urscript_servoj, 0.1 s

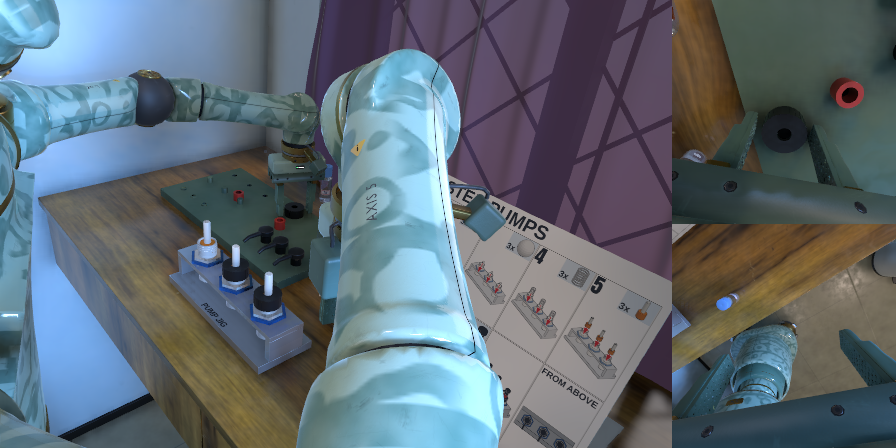R joints 126 53 -82 116 -117 134 -163, 441 -233 283, 0 0 -100, 0 -100 0, 110. L joints 97 45 -93 49 121 -96 -61, 635 452 34, 0 0 -100, -100 7 0, 54. Torso joints 199. Base. Camera 259 -546 614, 37 78 -50, 92 -39 8
servoj([2.1928, 0.9301, -1.4374, 2.0242, -2.0476, 2.3403, -2.8460]) # right
rq_move(0) # right
servoj([1.6979, 0.7919, -1.6231, 0.8595, 2.1069, -1.6762, -1.0627]) # left
rq_move(130) # left
set_torso([0.199])
set_base([0.000, 0.000, 0.0000])

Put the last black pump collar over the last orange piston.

servoj([1.6985, 0.7909, -1.6228, 0.8584, 2.1071, -1.6768, -1.0632]) # left
set_base([0.000, 0.000, 0.0002])
